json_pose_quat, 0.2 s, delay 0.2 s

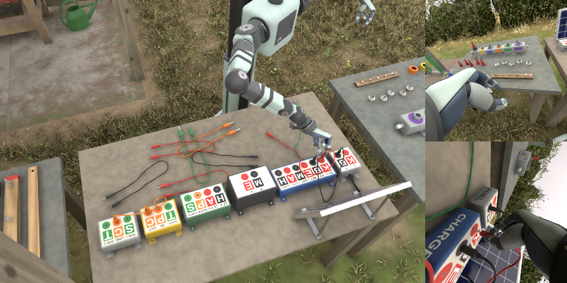R 594 -326 98, 61 -46 -65, 62 79 2, 1, tips 14 29 104, 13 48 106, 6 38 52, -9 36 47. L 346 374 252, 6 -54 -84, -99 -12 0, 14, tips 13 -20 104, 13 -58 105, 6 -37 62, -9 -34 55. Base. Camera 761 -1199 1238, -39 43 -81, 74 67 0
{"right": {"position": [0.594, -0.326, 0.098], "rotation": [0.400, 0.301, 0.856, -0.130], "gripper": 0.001, "thumb": [0.014, 0.029, 0.104], "index": [0.013, 0.048, 0.106], "middle": [0.006, 0.038, 0.052], "ring": [-0.009, 0.036, 0.047]}, "left": {"position": [0.346, 0.374, 0.252], "rotation": [0.189, 0.719, -0.634, 0.211], "gripper": 0.014, "thumb": [0.013, -0.020, 0.104], "index": [0.013, -0.058, 0.105], "middle": [0.006, -0.037, 0.062], "ring": [-0.009, -0.034, 0.055]}, "base": [0.000, 0.000, 0.000]}

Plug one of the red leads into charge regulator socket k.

{"right": {"position": [0.594, -0.326, 0.091], "gripper": 0.000, "thumb": [0.014, 0.039, 0.101], "index": [0.015, 0.036, 0.101], "ring": [-0.008, 0.036, 0.047]}, "left": {"rotation": [0.189, 0.719, -0.634, 0.212], "thumb": [0.013, -0.021, 0.104], "middle": [0.005, -0.037, 0.062]}}
